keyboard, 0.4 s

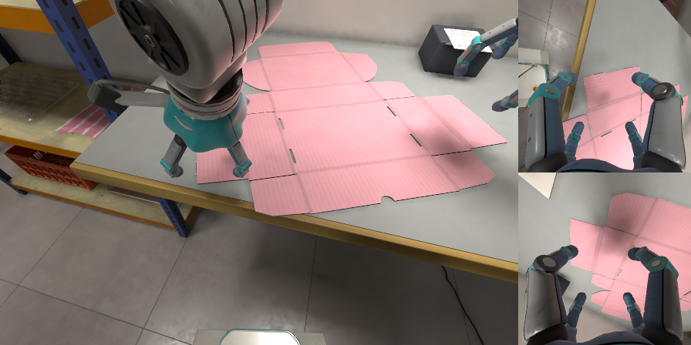R 351 181 326, 6 96 27, -94 -4 34, 92, tips 0 -55 123, 50 0 123, 0 50 123, -50 0 123. L -70 231 241, -18 89 42, -72 -41 56, 99, tips 0 56 124, 56 0 123, 0 -56 123, -56 0 123. Base. Head 1 51. Camera 1095, 0 78 63, 100 0 0

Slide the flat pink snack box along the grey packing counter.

R> d10 f27 w90 i10 q6 l3 x20 thumb 0 8 0 index -14 0 -2 middle 0 -14 -2 ring 14 0 -2 L> f26 w1 x13 thumb 0 -5 -1 index 5 0 -1 middle 0 -5 -1 ring -5 0 -1
